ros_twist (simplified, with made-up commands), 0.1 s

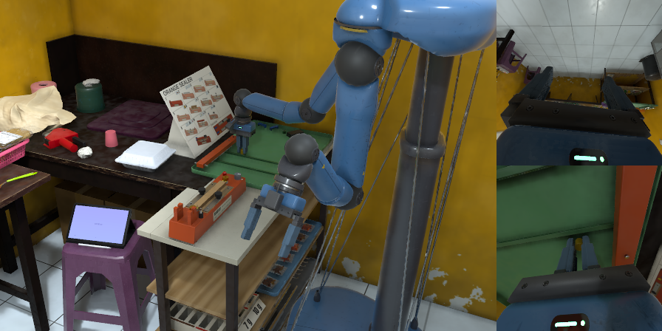R 533 -408 25, 0 0 -100, 98 -19 0, 15. L 228 543 258, 23 52 -82, -91 41 0, 94. Base. Camera 35 1485 932, 22 -87 -45, -97 -25 2

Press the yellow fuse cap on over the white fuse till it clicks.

right_twist: {linear: {x: 0.000, y: 0.000, z: 0.000}, angular: {x: 0.00, y: 0.00, z: 0.00}}
right_gripper: {position: 0.000}
left_twist: {linear: {x: 0.000, y: 0.000, z: 0.000}, angular: {x: 0.00, y: 0.00, z: 0.00}}
left_gripper: {position: 0.094}
cmd_vel: {linear: {x: 0.000, y: 0.000}, angular: {z: 0.00}}
